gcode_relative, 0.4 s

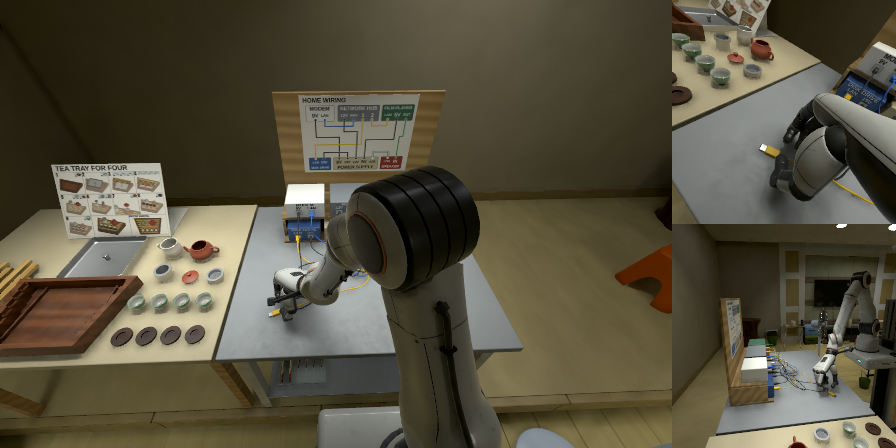R 486 314 24, -13 27 -95, 92 39 -1, 11, tips 25 43 154, 25 90 157, 9 62 105, -14 57 94, -30 56 85. Base. Head -2 42. Camera 25 155 794, 74 -3 -67, -3 -100 0

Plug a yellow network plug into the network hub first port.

G91 G1 X-4.1 Y7.0 Z-23.1 A-0.1 B-0.3 C-1.4 S11.2
